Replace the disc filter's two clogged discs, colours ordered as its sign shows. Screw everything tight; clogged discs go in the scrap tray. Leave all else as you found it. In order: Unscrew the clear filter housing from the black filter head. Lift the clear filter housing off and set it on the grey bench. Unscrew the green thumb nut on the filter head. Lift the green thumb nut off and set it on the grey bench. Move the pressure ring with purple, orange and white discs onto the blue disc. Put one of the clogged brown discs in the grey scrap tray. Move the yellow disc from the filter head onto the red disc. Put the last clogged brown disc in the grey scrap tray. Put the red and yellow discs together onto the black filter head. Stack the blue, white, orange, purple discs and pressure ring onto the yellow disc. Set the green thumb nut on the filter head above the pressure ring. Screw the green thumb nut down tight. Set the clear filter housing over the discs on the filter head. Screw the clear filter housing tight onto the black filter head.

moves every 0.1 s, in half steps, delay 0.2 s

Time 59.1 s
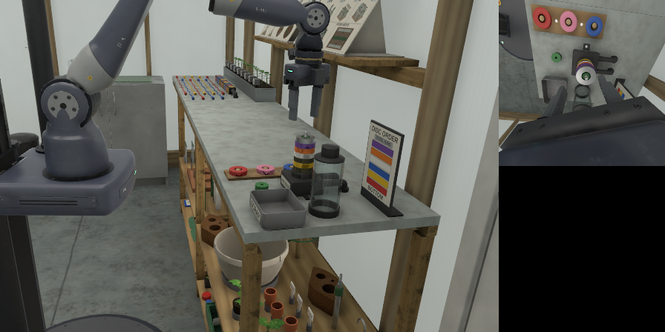C521 R539562500500600500589500545063e458482493

R500578500
R497574500
R497554500
R497532497500500497484
R499514499
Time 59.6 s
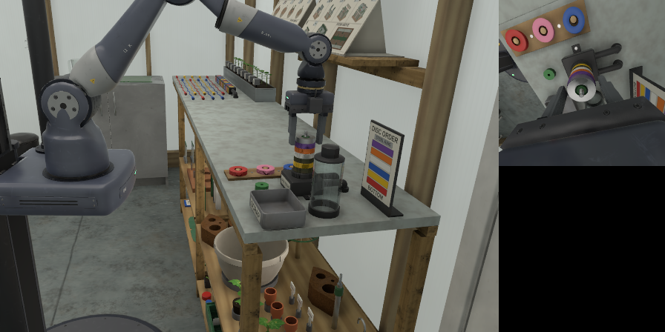C521 R540581500500600500597500524063e463487494

R499504499500500500500
hold
hold
R497500500500500500492
hold
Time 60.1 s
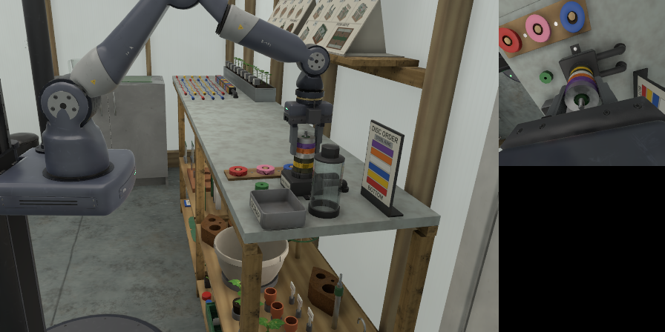C521 R540584500500600500597500524052e464488494

hold
R497482500
R497460500
R499432499
R499418499
R499418501
R498432507
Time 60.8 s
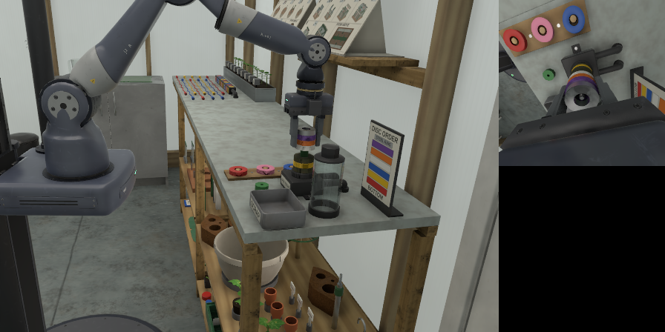C521 R540574500500600500597500524052e460484494

R495460518
R493484531
R493512548
R491534561
R489556568
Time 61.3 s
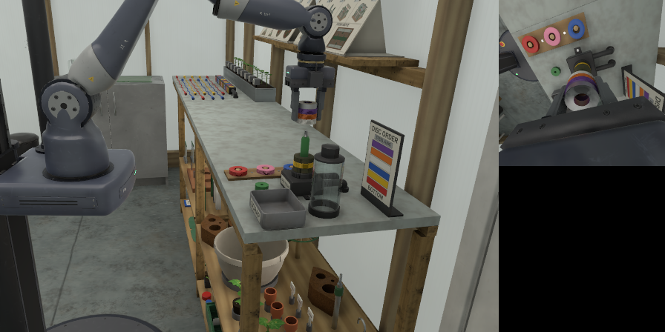C521 R539563506500600500597500524052e458483496

R490570569
R491580563
R491584552
R493586537
R495578524501500499500
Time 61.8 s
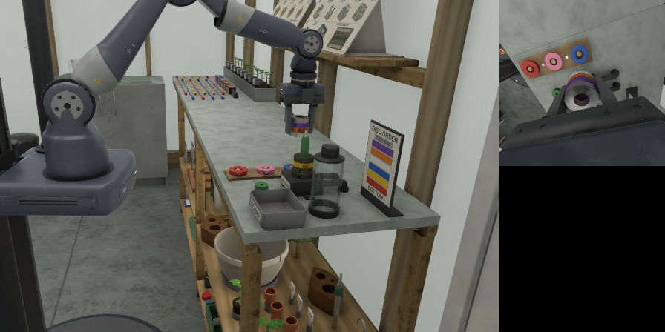C521 R538580523500600499597500524052e463489505

R497560511
R497540503
R497518500
hold
hold
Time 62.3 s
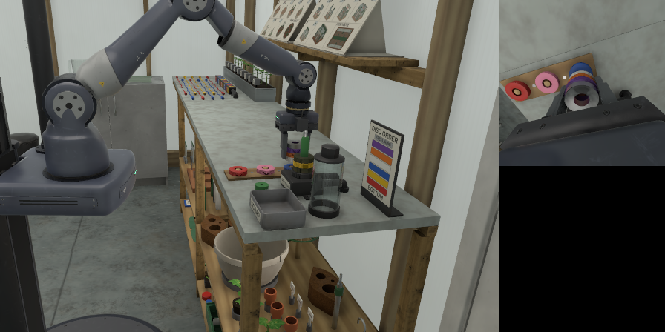C521 R537598528500600500597500524052e467495508

hold
R499506501
R497514506
R497518506
R497516503
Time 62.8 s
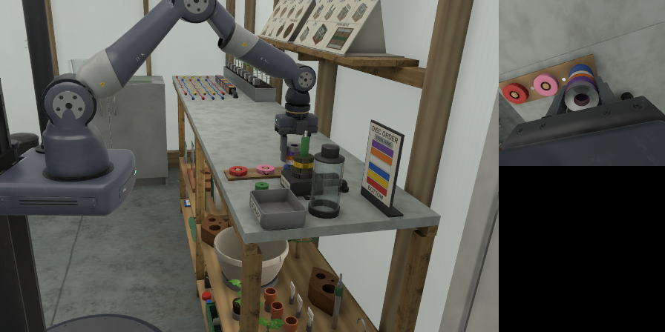C521 R537600529500600500597500524052e468495509

R497510500
R499504499500500500510
R499500499500500500508
hold
hold
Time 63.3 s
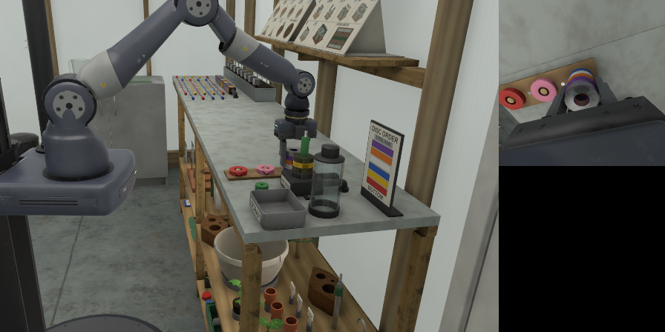C521 R537602529500600500597500524060e469497509

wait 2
R497478497
R497456497500500500503
R499432499
R499418496
R501414483
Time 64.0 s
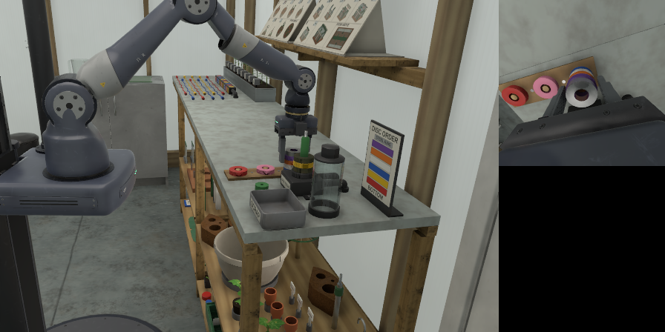C521 R537597529500600500597500524063e466493508

R501420463
R505430435
R510444414
R511462406
R509482410
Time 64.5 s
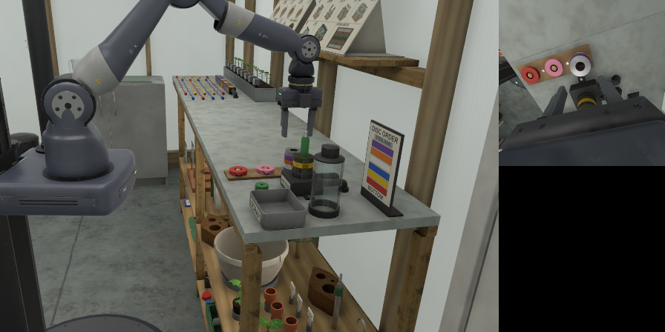C521 R538576519500600500597500524063e461486501

R507508431
R503528453
R501548475
R499560487
R499552496
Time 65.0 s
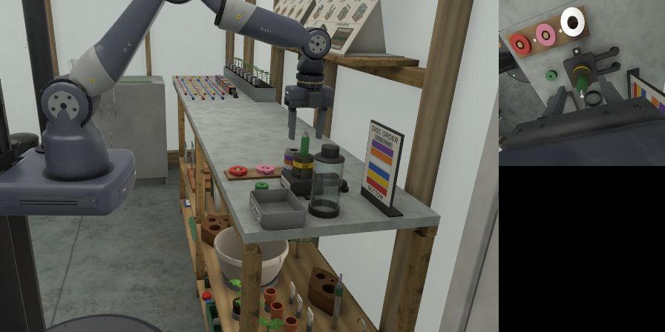C521 R540577501500600500597500524063e463486494

R499536499
R497516500
hold
hold
R499498499501500499483
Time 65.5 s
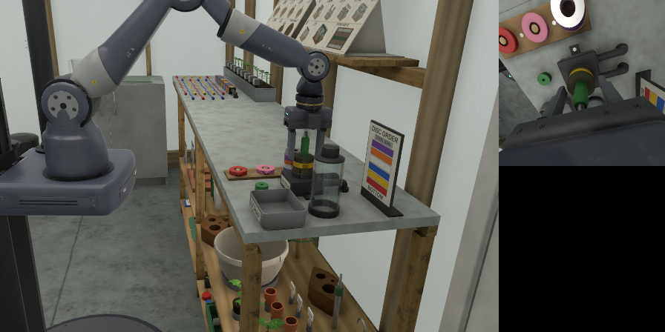C521 R540587500500600500597500524063e465489494

hold
R499498499500500500500
hold
hold
R499498499500500500493
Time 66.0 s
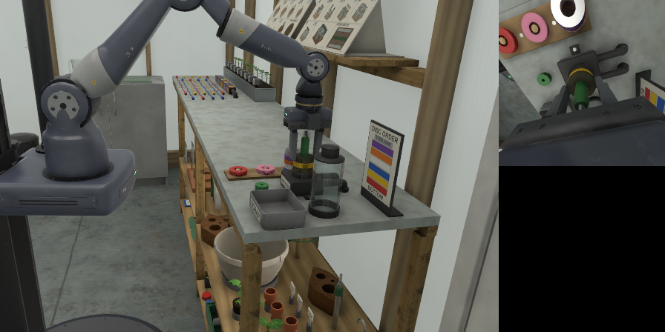C521 R540587500500600500597500524051e465489494

R499498499500500500504
hold
R497498500
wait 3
R499480499
R499458499
R499432499
R499414499
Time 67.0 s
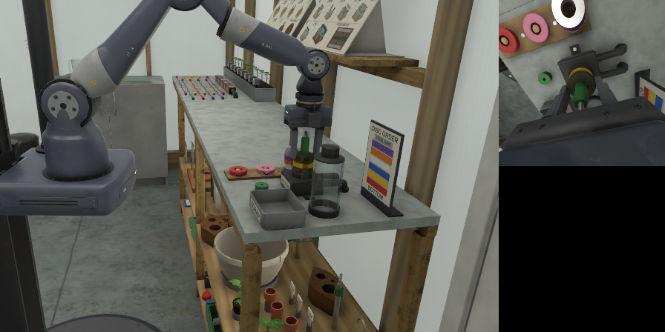C521 R540583500500600500597500524051e464488494

R497412497
R496422493
R492440480
R486462464
R477484440
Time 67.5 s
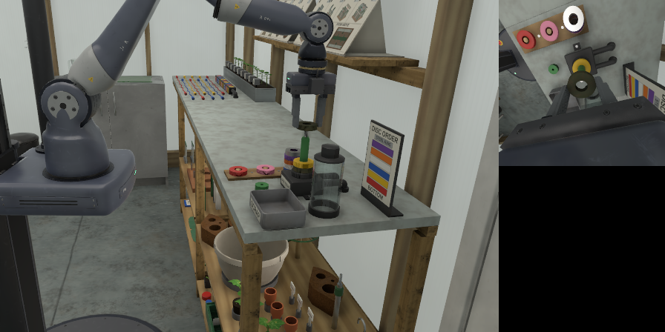C521 R540563498500600500597500524051e458482492

R469502417
R465516401
R461530394
R463544398
R465558404
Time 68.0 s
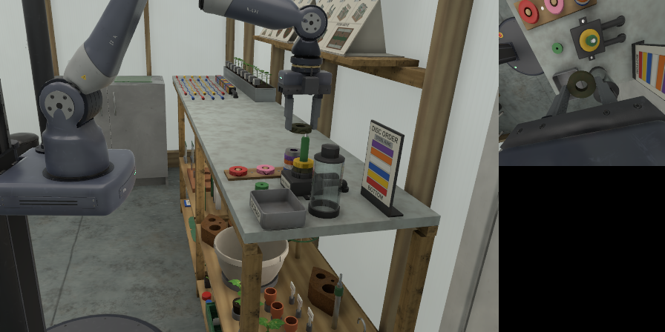C521 R532565476500600500597500524051e452477483

R469574414
R474584428
R482586454
R487582471
R493564487
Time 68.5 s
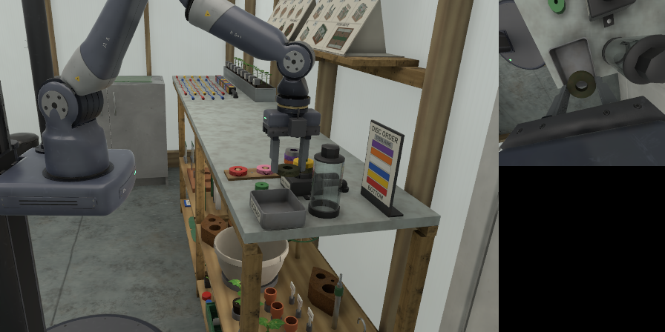C521 R524585456500600500597500524051e455481474

R497544494
R499520499
hold
hold
hold
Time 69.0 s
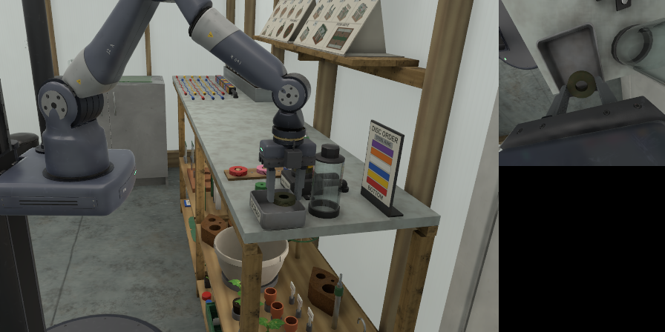C521 R524595454500600500597500524051e459485472

hold
hold
R499498501
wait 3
R494510500
R490522501
R492534500
R497540500
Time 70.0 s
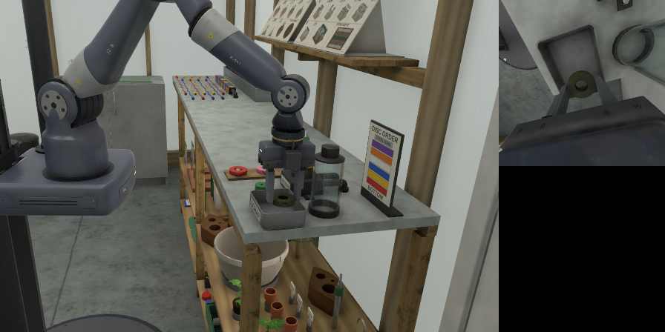C521 R523598454500600500597500524051e460485472

R499540499
R497532500
R497518500
R499506501500500500510
R500500500500500500504
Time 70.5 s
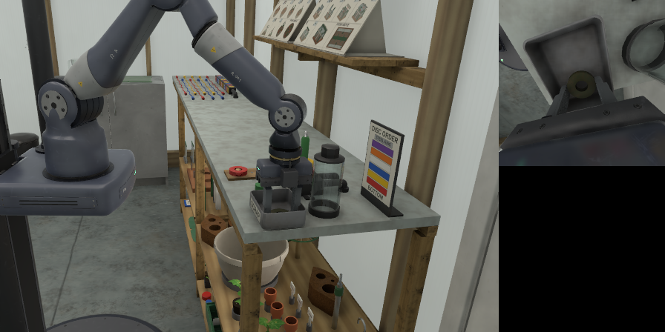C521 R523607454500600500597500524051e464489471

hold
hold
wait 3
R497480500
R497458500501500499507
R499430501
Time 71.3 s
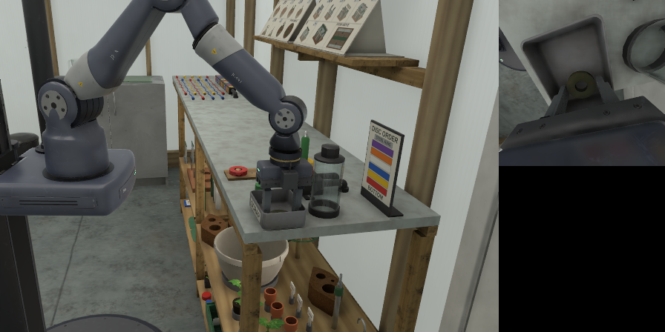C521 R523607454500600500597500524055e463489471

R500408503503500500500
R502392511507500502500
R506388521511500503500
R511398536515500505500
R518414552515500505500
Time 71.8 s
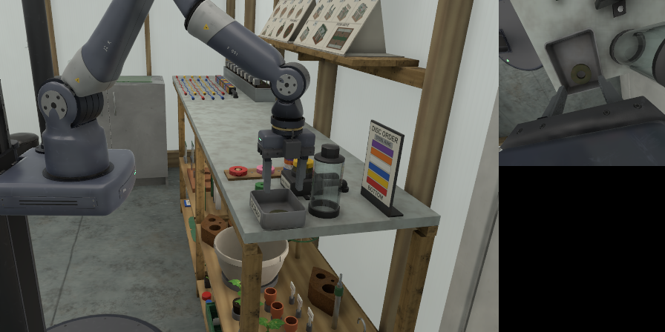C521 R523584456500600504597499524062e453480473

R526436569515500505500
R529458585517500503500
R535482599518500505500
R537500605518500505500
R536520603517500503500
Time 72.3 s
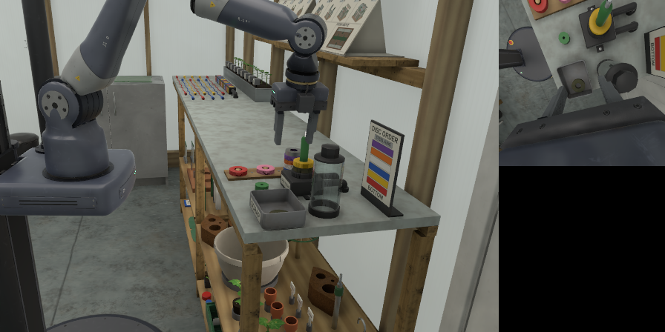C521 R530566474496598518597499524062e455480479

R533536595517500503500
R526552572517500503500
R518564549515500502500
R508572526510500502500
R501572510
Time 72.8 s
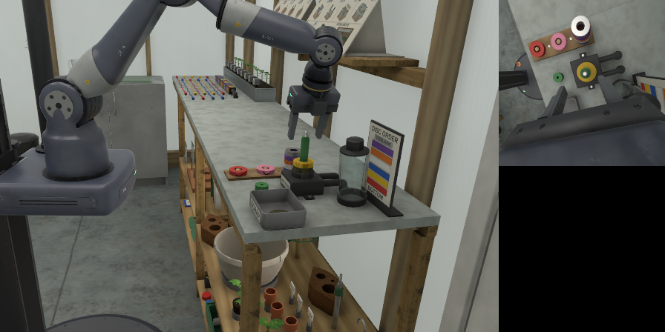C521 R539575498492594533597500524062e466490484

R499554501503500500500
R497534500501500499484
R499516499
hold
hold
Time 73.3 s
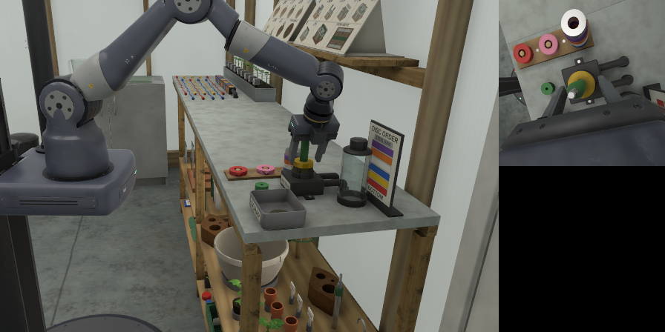C521 R540590500491593536597500524053e471495484

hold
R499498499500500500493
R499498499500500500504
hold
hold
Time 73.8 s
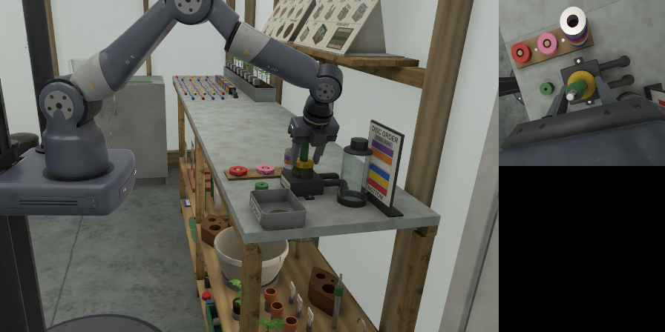C521 R540590500491593536597500524051e471495484

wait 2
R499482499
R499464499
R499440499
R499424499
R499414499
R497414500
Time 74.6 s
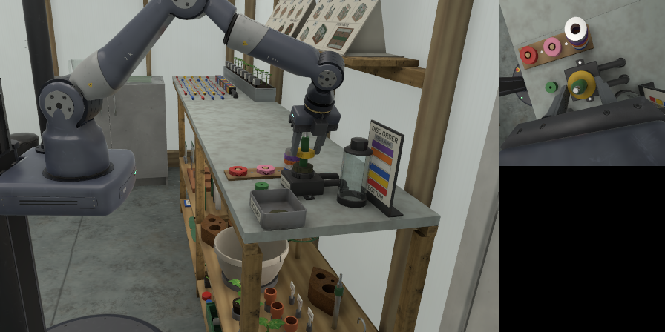C521 R540579500491593536597500524051e468491484

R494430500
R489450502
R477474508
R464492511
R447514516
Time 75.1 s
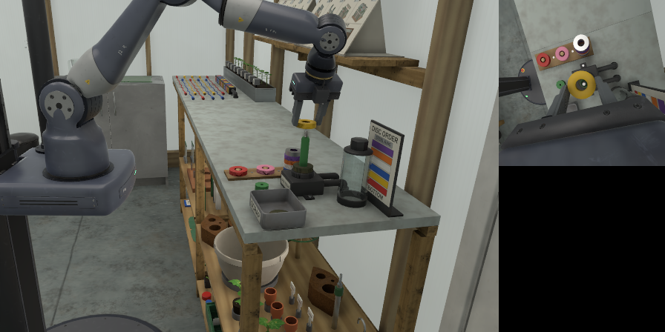C521 R538563501491593536597500524051e462485485

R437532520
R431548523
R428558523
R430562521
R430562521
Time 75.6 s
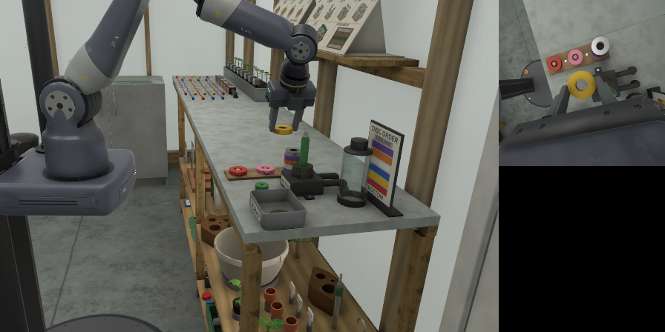C521 R522573507491593536597500524051e453478487

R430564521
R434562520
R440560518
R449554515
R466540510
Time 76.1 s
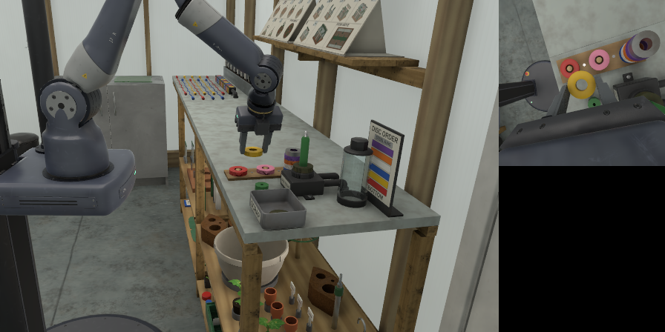C521 R504591513491593536597500524051e450476490

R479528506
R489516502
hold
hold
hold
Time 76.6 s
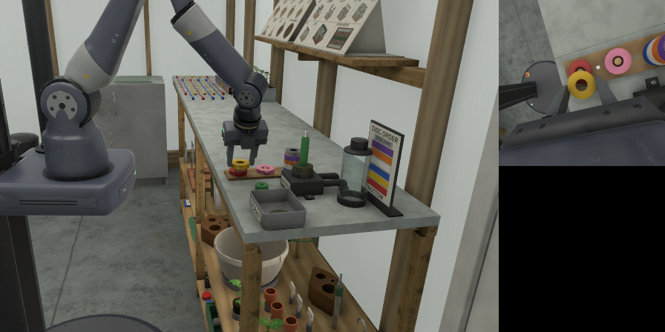C521 R499598515491593536597500524051e452477491

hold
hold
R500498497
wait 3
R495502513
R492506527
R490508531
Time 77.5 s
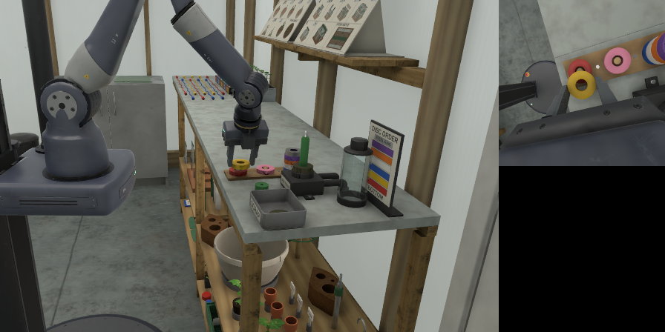C521 R499598515491593536597500524051e452477491

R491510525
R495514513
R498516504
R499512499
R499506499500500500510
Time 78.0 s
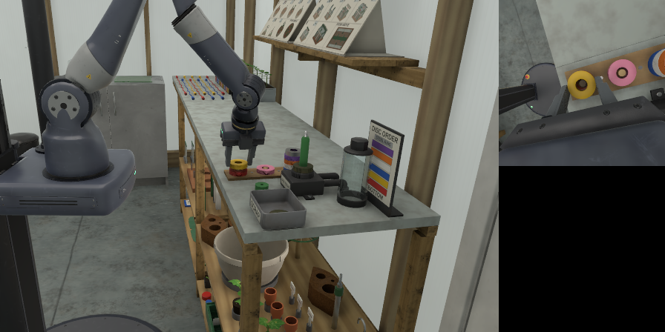C521 R498601521491593536597500524051e453479494

R499502499500500500509
hold
hold
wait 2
R499478499
R503458500500500500503
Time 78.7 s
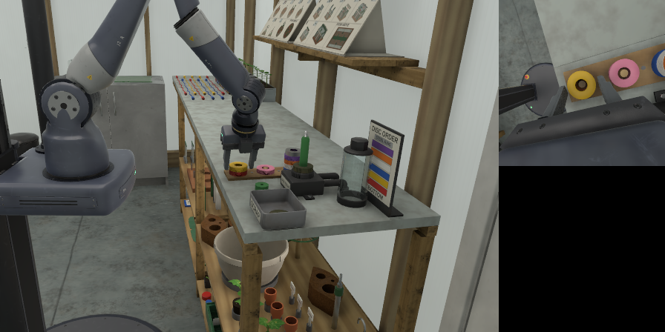C521 R498602521491593536597500524060e454479494

R517448503
R537446507
R568448511
R593454515
R602462507
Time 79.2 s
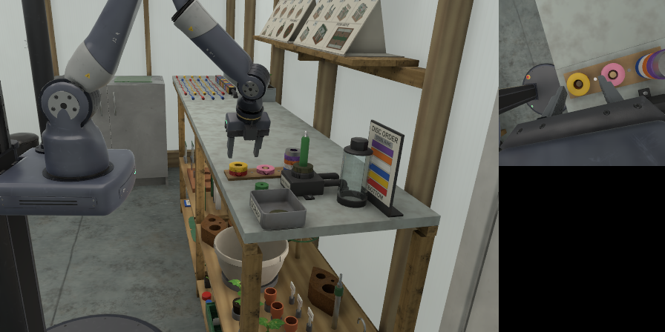C521 R504591522491593536597500524063e451477494

R597466489
R588466462
R574468439
R561474422
R550486415
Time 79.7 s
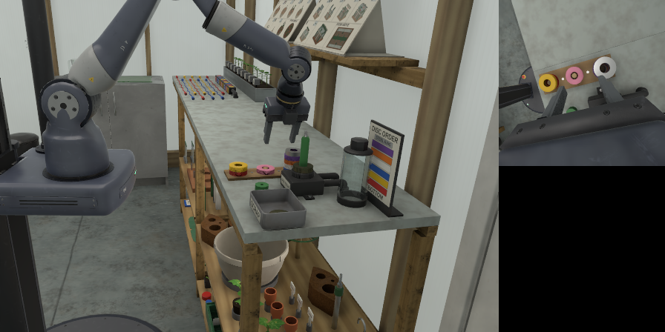C521 R529581518491593536597500524063e462485491

R535506432
R522528453
R511550474
R503562489
R500554497
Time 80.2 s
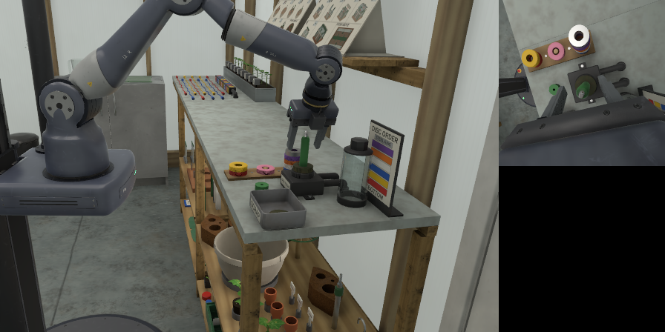C521 R540583501491593536597500524063e469493484

R499536499500500497483
R497518500
hold
hold
hold
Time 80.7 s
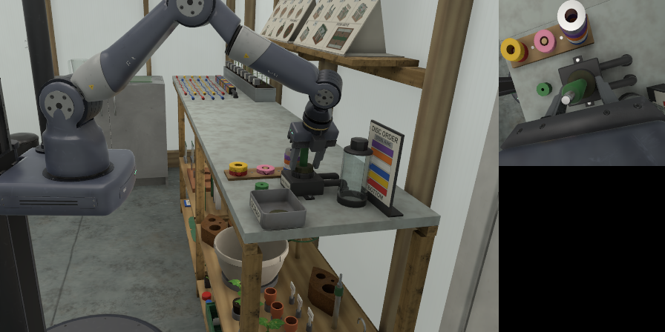C521 R540593500492593536597499525052e472496484

R499500499500502500493
R499500499500502500504
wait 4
R497478500
R497454500
R499424499
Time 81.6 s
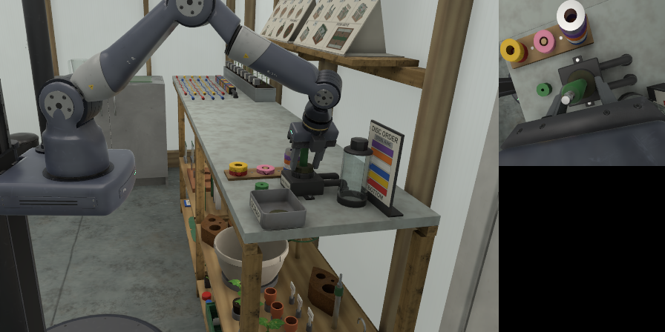C521 R540593500492593537597499524051e471496484

R499404499
R499396499
R497404500
R493428493
R486454483
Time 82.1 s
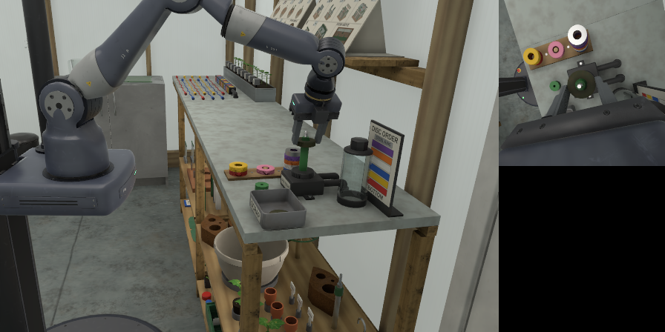C521 R540571500492593536597499524051e464488484

R479490465
R468516451
R457546436
R452568427
R450582423
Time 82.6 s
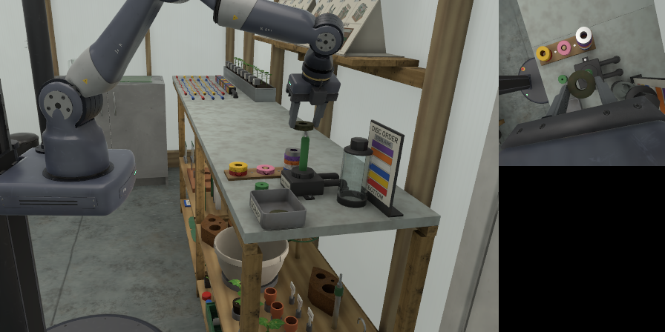C521 R535566492492593537597499524051e460484480

R450586423
R454582430
R461572441
R472556458
R484538477
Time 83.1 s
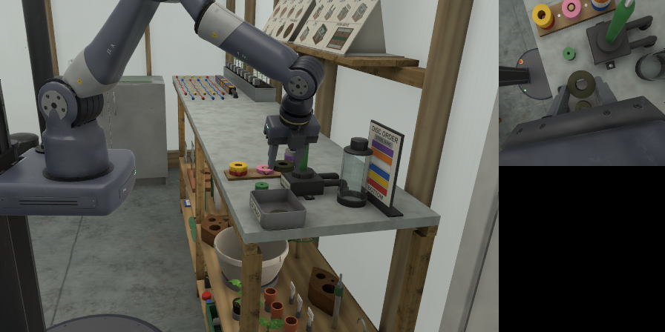C521 R522588472492593537597499524051e460486470

R492520491
hold
hold
hold
hold
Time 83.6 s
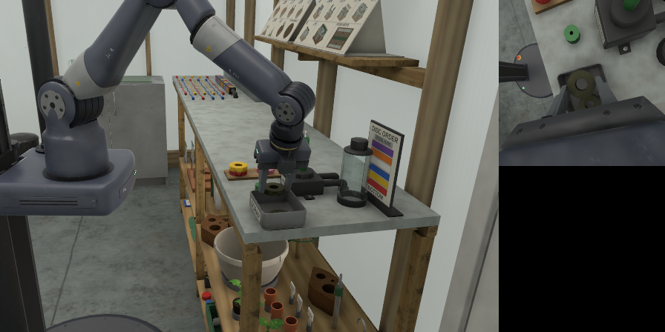C521 R519595468492593536597499524051e461488468

R499508496
R500522492500498500500
R500536494
R499542499
R499538501
R500530500
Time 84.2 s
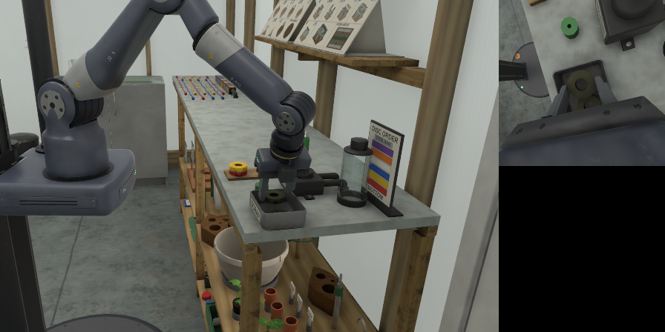C521 R520602467491593536597500525051e465492466

R500516500
R497506500500500500510
R497502500500500500504
hold
hold
hold
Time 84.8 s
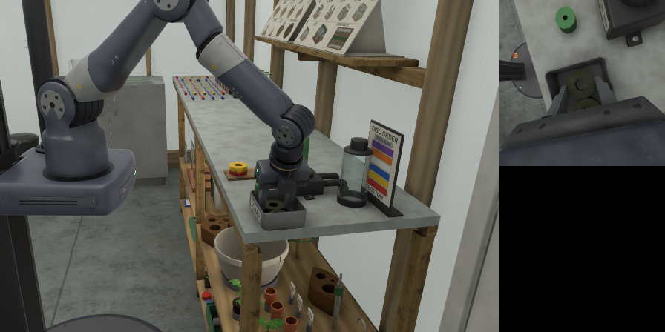C521 R520606467491593537597500525051e467494466

hold
hold
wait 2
R499478499
R497458500500500500507
R497442503
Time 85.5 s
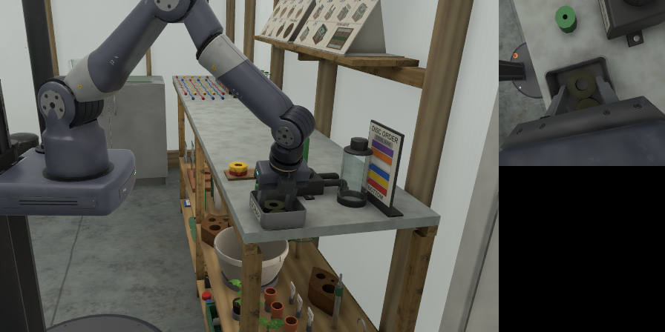C521 R520606467491593537597500525055e466493466

R496436507
R489442524
R480458543
R469474570
R460488592
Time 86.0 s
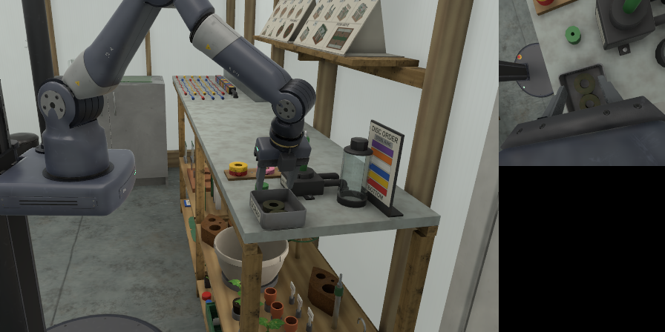C521 R518592470491593536597500525062e459485470

R454502606
R451510611
R452516610
R454520609
R457520597
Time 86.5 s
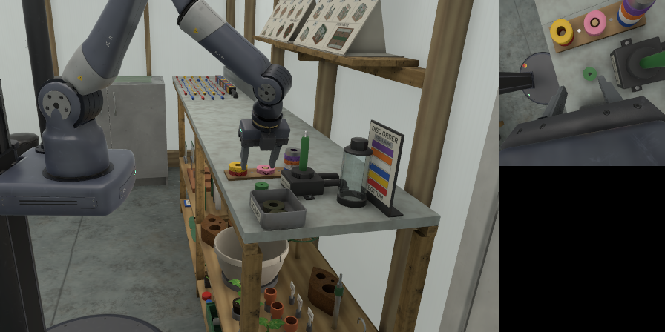C521 R508591497491593536597500525062e452477484

R462518585
R474516560
R483514538500502500500
R489508518
hold
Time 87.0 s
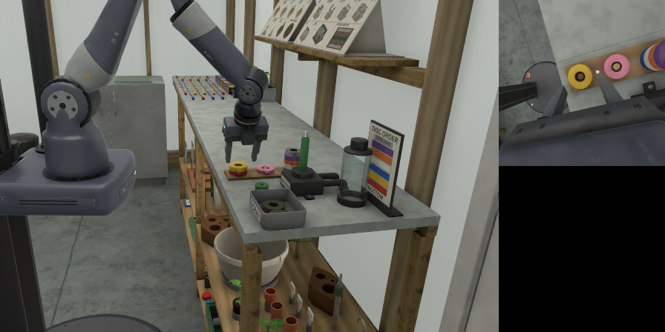C521 R499597519491593536597500525062e450476493

hold
hold
R501514499
R501530499
R501536499
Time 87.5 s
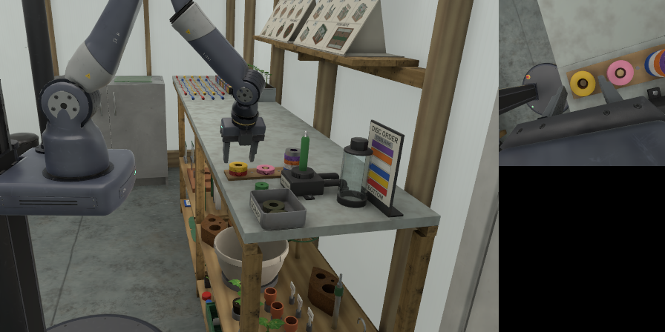C521 R498598521491593536597500524062e451477494

R499532499
R499518499
hold
hold
R499498499500498500484
